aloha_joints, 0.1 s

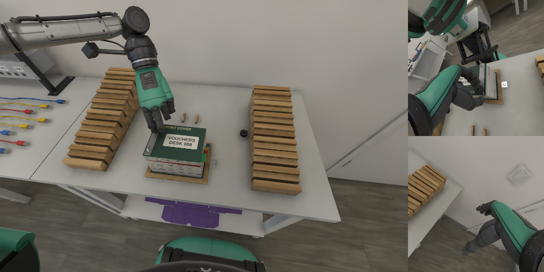R joints 116 105 -84 126 -93 76 -159, 404 -404 258, 1 1 -100, 100 0 1, 96, tips 15 -12 123, 21 106 124, 4 106 125, -13 107 122, -28 104 102. L joints 108 48 -106 93 130 -95 -112, 424 187 124, 0 0 -100, 90 45 0, 34, tips 16 -22 124, 24 -72 126, 6 -71 125, -10 -40 65, -22 -40 58. Torso joints 223. Base. Head 8 45. Camera 143 11 464, 59 10 -80, 14 -99 -2
[1.892, 0.841, -1.853, 1.620, 2.276, -1.652, -1.948, 0.36, 0.016, -0.022, 0.124, 0.024, -0.072, 0.126, 0.006, -0.071, 0.125, -0.010, -0.040, 0.065, -0.022, -0.040, 0.058, 2.026, 1.837, -1.462, 2.199, -1.621, 1.327, -2.767, 1.00, 0.015, -0.012, 0.123, 0.021, 0.106, 0.124, 0.004, 0.106, 0.125, -0.013, 0.107, 0.122, -0.028, 0.104, 0.102, 0.223, 0.000, 0.000, 0.000, 0.139, 0.785]

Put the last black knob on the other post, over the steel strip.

[1.894, 0.841, -1.852, 1.620, 2.278, -1.652, -1.943, 0.36, 0.016, -0.022, 0.124, 0.025, -0.072, 0.126, 0.006, -0.072, 0.125, -0.010, -0.040, 0.066, -0.022, -0.040, 0.059, 2.026, 1.837, -1.462, 2.199, -1.621, 1.327, -2.767, 1.00, 0.015, -0.012, 0.123, 0.021, 0.106, 0.124, 0.004, 0.106, 0.125, -0.013, 0.107, 0.122, -0.028, 0.104, 0.102, 0.223, 0.000, 0.000, 0.000, 0.140, 0.784]
